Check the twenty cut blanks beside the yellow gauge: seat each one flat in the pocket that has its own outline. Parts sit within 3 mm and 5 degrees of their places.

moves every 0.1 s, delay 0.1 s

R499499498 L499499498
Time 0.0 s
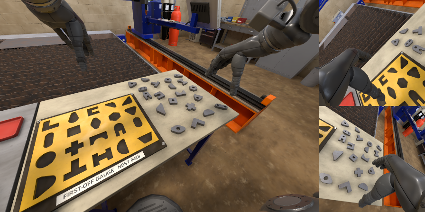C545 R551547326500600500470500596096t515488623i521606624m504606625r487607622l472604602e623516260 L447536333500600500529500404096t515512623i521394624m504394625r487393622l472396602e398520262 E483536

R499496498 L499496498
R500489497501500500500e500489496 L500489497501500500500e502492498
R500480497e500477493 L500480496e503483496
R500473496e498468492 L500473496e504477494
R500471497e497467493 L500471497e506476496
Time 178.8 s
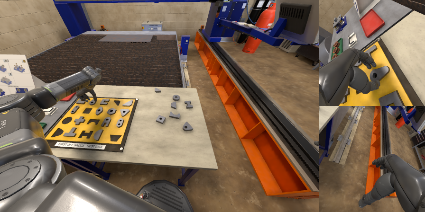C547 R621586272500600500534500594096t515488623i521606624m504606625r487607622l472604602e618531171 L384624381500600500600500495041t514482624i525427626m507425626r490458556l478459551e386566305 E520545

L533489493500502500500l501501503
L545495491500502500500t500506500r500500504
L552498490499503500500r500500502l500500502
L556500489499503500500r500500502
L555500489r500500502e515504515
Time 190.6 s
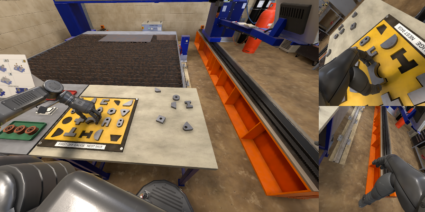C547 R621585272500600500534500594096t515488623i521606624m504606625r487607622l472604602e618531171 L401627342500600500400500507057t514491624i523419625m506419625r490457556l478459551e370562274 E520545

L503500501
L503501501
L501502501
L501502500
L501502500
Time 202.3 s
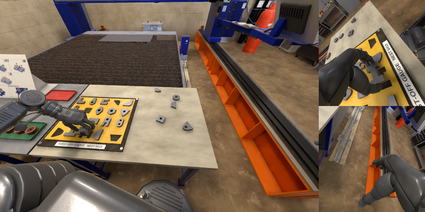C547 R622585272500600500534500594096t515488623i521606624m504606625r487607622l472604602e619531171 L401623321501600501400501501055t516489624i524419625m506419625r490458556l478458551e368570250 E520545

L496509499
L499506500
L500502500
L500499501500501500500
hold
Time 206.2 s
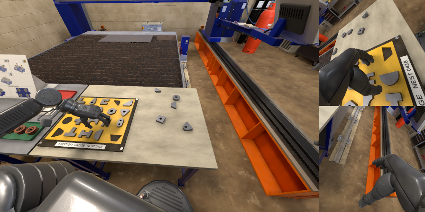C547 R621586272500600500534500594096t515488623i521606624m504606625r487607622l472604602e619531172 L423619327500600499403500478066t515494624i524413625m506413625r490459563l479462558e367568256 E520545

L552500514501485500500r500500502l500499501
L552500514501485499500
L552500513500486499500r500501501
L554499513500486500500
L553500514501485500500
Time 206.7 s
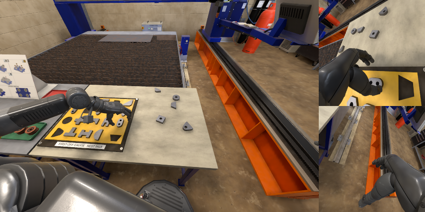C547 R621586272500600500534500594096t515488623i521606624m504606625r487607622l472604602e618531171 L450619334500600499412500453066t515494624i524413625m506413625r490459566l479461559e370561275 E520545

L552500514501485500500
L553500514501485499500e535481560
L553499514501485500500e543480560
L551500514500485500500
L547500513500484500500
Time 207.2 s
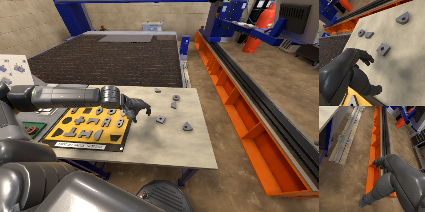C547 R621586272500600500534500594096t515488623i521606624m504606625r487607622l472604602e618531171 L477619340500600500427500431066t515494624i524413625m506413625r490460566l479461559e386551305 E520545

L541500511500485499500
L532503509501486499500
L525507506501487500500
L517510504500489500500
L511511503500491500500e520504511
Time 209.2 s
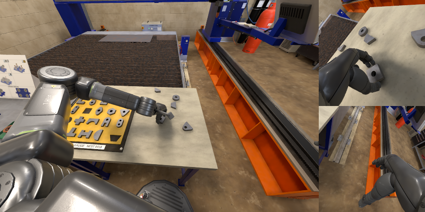C547 R621586272500600500534500594096t515488623i521606624m504606625r487607622l472604602e618531171 L500631346500600500456500410051t515486625i524420625m506420625r490460565l479461559e414556327 E520545

Li500499500
hold
hold
L499500500
L498500500
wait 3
Lt500495500i500505500m500505500
hold
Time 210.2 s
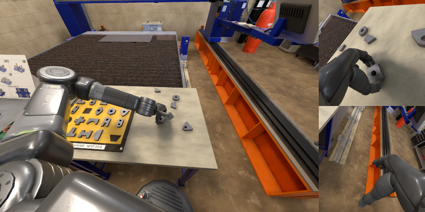C547 R621586272500600500534500594096t515488623i521606624m504606625r487607622l472604602e618531171 L500631346500600500456500410055t515488624i524419625m506418625r490460566l478461560e414556327 E520545

Lt500495500i500505500m500505500
Lt500496500i500505500m500505500
Lt500496500i500505500m500505500
Lt500496500i500505500m500505500
Li500501500m500501500
Lt501490498i499503499m500503498r500500498l501500498
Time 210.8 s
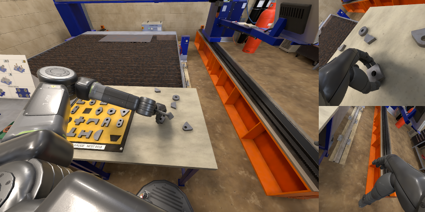C547 R621586272500600500534500594096t515488623i521606624m504606625r487607622l472604602e618531171 L500631346500600500456500410041t515482625i524426626m506426626r490460566l478461560e414556327 E520545

Lt501484497i499506499m500506498r500500497
Lt501484497i499507499m500507498r500500497l501500497
L499497501t501484497i499509499m500509498r500500497
L499492500r500500497l501500497
L497485501500499500500i499509498r500500497
L493478501500498501500r500500497l500500498e495486497
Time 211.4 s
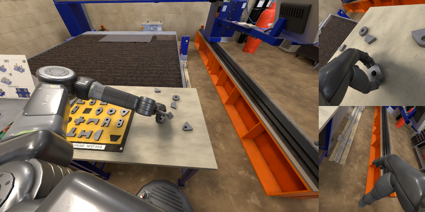C547 R621586272500600500534500594096t515488623i521606624m504606625r487607622l472604602e618531171 L500630346500600500456500410039t515481624i524426626m506426625r490460562l479461556e414555327 E520545

L484475502500497500500r500500497l500500498e484484491
L472477504500497500500e473487484
L460482507500496500500r500499498l500499498
L450491507500496500500
L445494508500496500500
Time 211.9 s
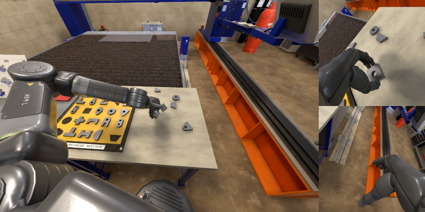C547 R621586272499600500534500594096t515488623i521606624m504606625r487607622l472604602e618531171 L489620347500600500461500408039t515481624i523427625m506427625r490460558l479460553e403549320 E520545

L443498508500496500500r499499499l500499499
L444499509500495500500
L446500509500495500500
L446499509500496500500r500499499l500499499
L445499508500496501500
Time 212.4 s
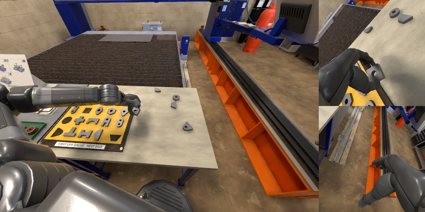C547 R621585272500600500534500594096t515488623i521606624m504606625r487607622l472604602e618531171 L461619352500600500468500405039t515481624i523427625m506427625r490459557l478459551e381554299 E520545

L445499508499495501500
L445499509499495500500
L445499509500496500500
L446500509500496500500e490510465
L446499509500495501500e492511469
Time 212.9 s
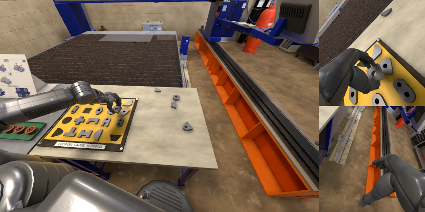C547 R621585272500600500534500594096t515488623i521606624m504606625r487607622l472604602e618531171 L432619356500600500476500403039t515481624i523427625m506427625r490458556l478458551e370559277 E520545

L446499509500495500500
L445499509500496500500
L446500509500496501500
L449499509500495501500
L455501507500495501500e499504491
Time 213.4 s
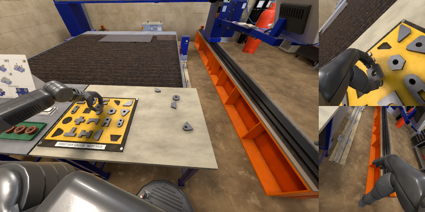C547 R621586272500600500534500594096t515488623i521606624m504606625r487607622l472604602e619531171 L403619360500600500483500401039t515481624i523427625m506427625r490458556l478458551e368563265 E520545

L461504506501496500500e500505495
L470507505500496500500e500503498
L478509504500496501500
L486511503500497501500
L492509503
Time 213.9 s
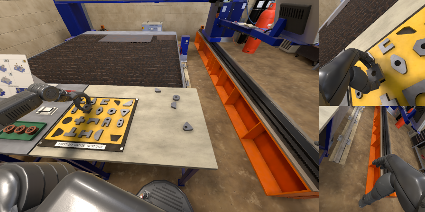C547 R622586272500600500534500594096t515488623i521606624m504606625r487607622l472604602e619531171 L384622363500600500491500400039t515481624i523427625m506427625r490458556l478458551e368564263 E520545

L497508501500499500500
L500506501
L500503501
hold
L501499500
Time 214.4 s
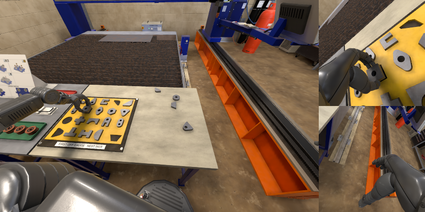C547 R621585272500600500534500594096t515488623i521606624m504606625r487607622l472604602e619531171 L381627363500600500493500400039t515481624i523427625m506427625r490458556l478458551e368564264 E520545

hold
hold
hold
L502498501
L503498501
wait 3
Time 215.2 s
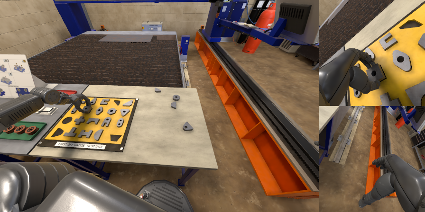C547 R621585272500600500534500594096t515488623i521606624m504606625r487607622l472604602e619531171 L382627363500600500493500400039t515481624i523427625m506427625r490458556l478458551e368564264 E520545

L501500500
hold
L501501501
L501501501t500483497i500508499r500499500
L501502501
L501502501
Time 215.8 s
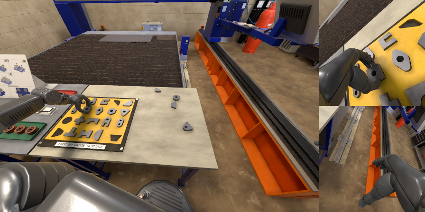C547 R621585272500600500534500594096t515488623i521606624m504606625r487607622l472604602e619531171 L382628363500600500493500400039t515481624i524427625m506427625r490457556l478458551e368563264 E520545

L501501501
L501500500
hold
hold
hold
L501499501t501492499i500504499m500504499
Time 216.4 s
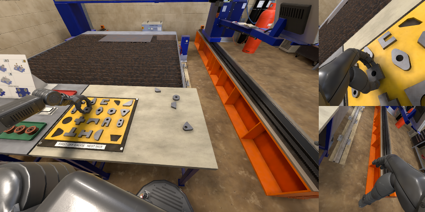C547 R621585272500600500534500594096t515488623i521606624m504606625r487607622l472604602e619531171 L382629363500600500493500400039t514481625i524427626m507426625r490457556l478458551e368563264 E520545

L501499501500501500500t500501500i500501500m500501500
Li500499500m500499500
L501497501t500501500i500498500m500498500
L501493500t500501500i500497500m500497500
L502488500500499500500t500502500i500497500m500497500
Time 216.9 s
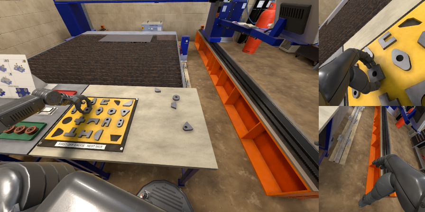C547 R621585272500600500534500594096t515488623i521606624m504606625r487607622l472604602e619531171 L382628364500600500492500400043t514483625i525425626m507425625r490457556l478458551e368563265 E520545

L505483501500500500500t500507500i500492500m500492500r500501502l500501503
L511479503500502500500t500508500i499491500m500492500r500502506
L524482506500505500500r500501505l501502506
L537488509499506500500t501503500l500501504
L547494511499506500500r500500502l500500503
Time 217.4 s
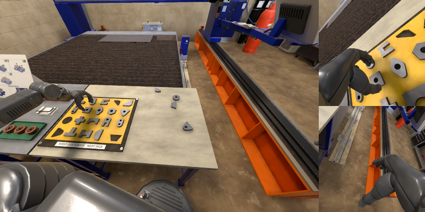C547 R622585272500600500534500594096t515488623i521606624m504606625r487607622l472604602e619531171 L389620365500600501488501401061t514491625i524415626m507416626r490459561l478460555e368563265 E520545

L554498512500506500500r500500502l500500502
L558500512500506500500r500500502
L559500512500506500500r500500502
L558499512500506500500l501500501
L558499512500506500500r500500502
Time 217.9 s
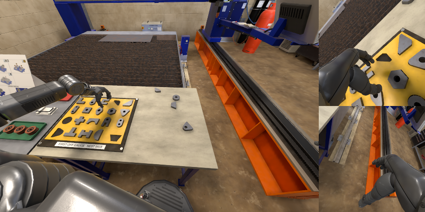C547 R621586272500600500534500594096t515488623i521606624m504606625r487607622l472604602e618531171 L417619371500600500477500403062t515492625i524415626m507415626r490459564l478460558e371559279 E520545

L558499513500505500500r500501501
Re500500499 L558500513500506500500r500501501l500501501e522487541
L558500513500506500500
L557498513500506500500
L558500512500506500500
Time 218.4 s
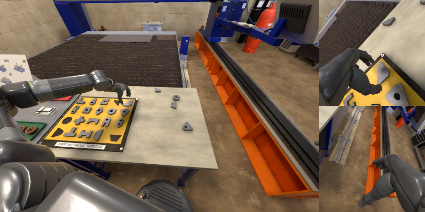C547 R621586272500600500534500594096t515488623i521606624m504606625r487607622l472604602e618531171 L447619377500600500467500405062t515492625i524415626m507415626r490460566l478461560e381553299 E520545

L556500512500505500500
L557500512501505499500e538492535
L557499512501506499500
L557499512500506500500
L557499512500506500500
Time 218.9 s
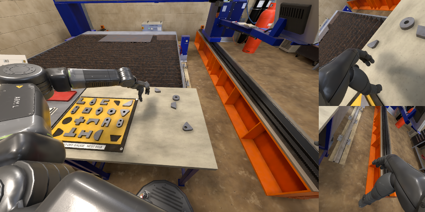C547 R621586272500600500534500594096t515488623i521606624m504606625r487607622l472604602e618531171 L476619383500600500458500409062t515492625i524415626m507415626r490460566l478461560e400549318 E520545

L557500512500506500500
L557499512501506499500e547500521
L557499511501506500500e550498518
L556498512501506500500
L549499510500505500500
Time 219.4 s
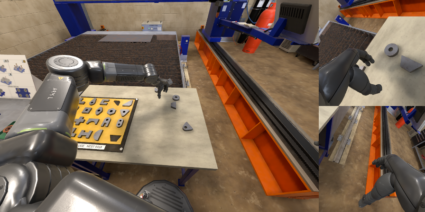C547 R621586272500600500534500594096t515488623i521606624m504606625r487607622l472604602e618531171 L506619389499600500448499415062t515492625i524415626m507415626r490460566l478461560e425549330 E520545

L544500509500505499500
L534503507501505499500
L526507506501505499500
L518509505501504500500
L512510503500504500500
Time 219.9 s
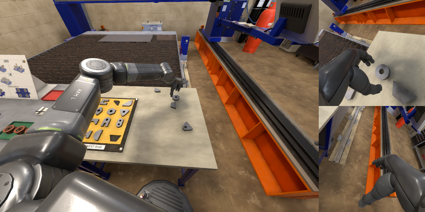C547 R621586272500600500534500594096t515488623i521606624m504606625r487607622l472604602e618531171 L526621393500600500440500420062t515492625i524415626m507415626r490460566l478461560e444553334 E520545

L506510501
L502509500
L500505500e503500500
hold
hold
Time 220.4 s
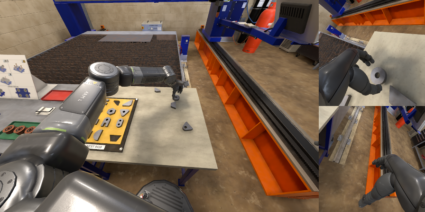C547 R621586272500600500534500594096t515488623i521606624m504606625r487607622l472604602e618531171 L529626393500600500438499421062t515492625i524415626m507415626r490460566l478461560e449556334 E520545

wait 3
L498499500
L497499500
L497498499
hold
L498499500
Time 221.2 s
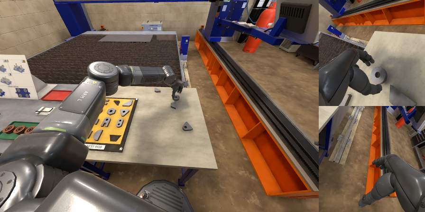C547 R621586272500600500534500594096t515488623i521606624m504606625r487607622l472604602e618531171 L528625393500600500438500421062t515492625i524415626m507415626r490460566l478461560e449556334 E520545

hold
hold
L499507500
L499514500
L499515500501501499500
L499510500
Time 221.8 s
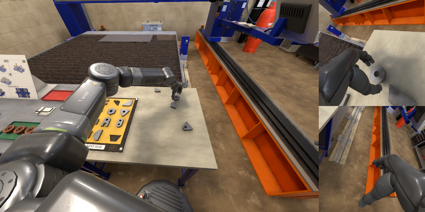C547 R621586272500600500534500594096t515488623i521606624m504606625r487607622l472604602e618531171 L528628394499600500438499421062t515492625i524415626m507415626r490460566l478461560e449558334 E520545

L499504500500500500500
hold
hold
hold
Lt500496500i500504500m500505500
hold
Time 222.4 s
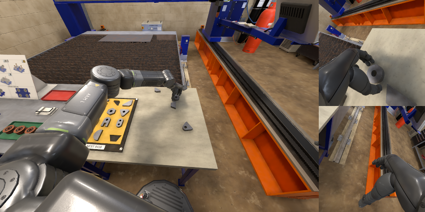C547 R621586272500600500534500594096t515488623i521606624m504606625r487607622l472604602e618531171 L528631394500600500438500422062t515492625i524415626m507415626r490460566l478461560e449559334 E520545

Li500504500m500505500
Lt500496500i500505500m500505500
Li500505500m500505500
Lt500497500i500505500m500506500
Lt500501500i500506500m500501500
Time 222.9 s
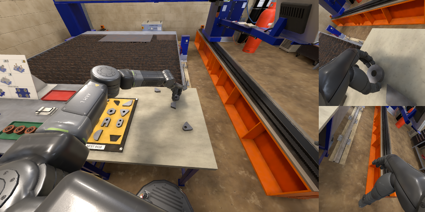C547 R621586272500600500534500594096t515488623i521606624m504606625r487607622l472604602e618531171 L528631394500600500438500422049t515486625i524422626m507422626r490460566l478461560e449559334 E520545

Lt500497499i500502499m500502499
Lt500490498i500503499m500504498r500500498l501500498
Lt501483498i499505499m499507498r500500497
L499496499t501483498i499506499m499507498l501500497
L499492500t501483498i499508499m500509498r500500497
L496485500r500500497l501500497
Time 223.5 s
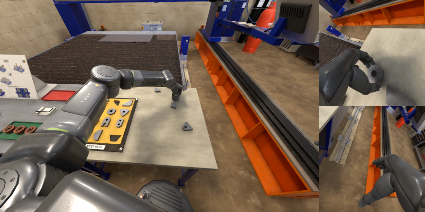C547 R621586272500600500534500594096t515488623i521606624m504606625r487607622l472604602e618531171 L528631393500600500438500422046t515485624i523424625m506424625r490460563l479461557e449559334 E520545

L492478498
L484474495r500500497l500500498e480481499
L473476491500501500500l500500498
L460481488
L451489486499501500500r500499498l500499498
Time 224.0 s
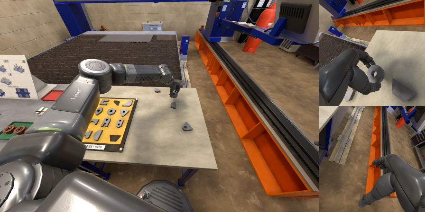C547 R621586272500600500534500594096t515488623i521606624m504606625r487607622l472604602e617531171 L522622392500600501437500422046t515485624i524424625m507424625r490460559l479461554e441553334 E520545

L448495485
L447498484e449495484
L446499484500501500500r499499499l500499499e451495481
L446498484
L447498484499501500500
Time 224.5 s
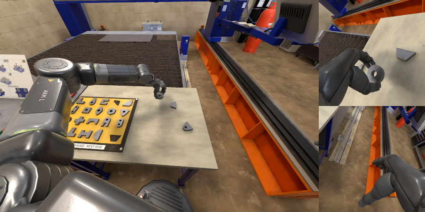C547 R621586272500600500534500594096t515488623i521606624m504606625r487607622l472604602e618531171 L496619384500600501437500423046t515485624i524424625m507424625r490459557l479460552e415550327 E520545

L447499484499501500500r500499499l500499499
L446499484
L447499484499501500500
L448499485
L448499485500501500500
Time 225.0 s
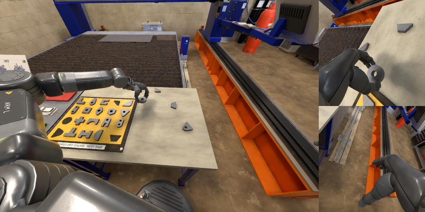C547 R621586272500600500534500594096t515488623i521606624m504606625r487607622l472604602e618531171 L468619376500600500435500424046t515485624i524424625m507424625r490458556l478458551e392552312 E520545

L448499484500501500500
L448499484
L447499484499501501500
L448499485
L447499486499501500500
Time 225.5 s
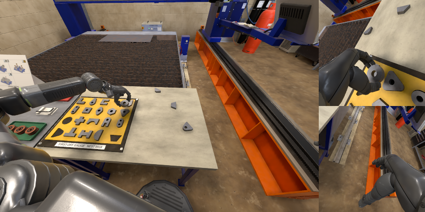C547 R621586272500600500534500594096t515488623i521606624m504606625r487607622l472604602e618531171 L441619368500600500434500425046t515485624i524424625m507424625r490458556l478458551e376556291 E520545

L448500485e487509463
L448499485500501500500e489511464
L448499485e491511466
L448499486500501500500e494510471
L448499485e495508473
